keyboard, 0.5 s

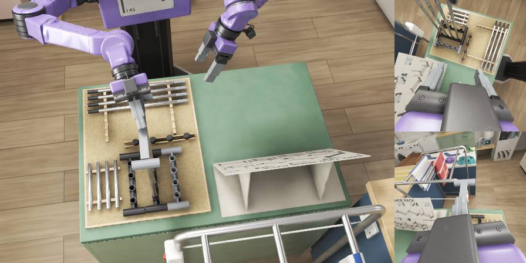R -137 953 533, 30 43 -85, -94 0 -33, 0. L 30 975 730, -41 87 -27, -28 15 95, 74. Base. Camera 1357, 1 88 47, 100 -1 0

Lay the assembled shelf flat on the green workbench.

R> r5 w4
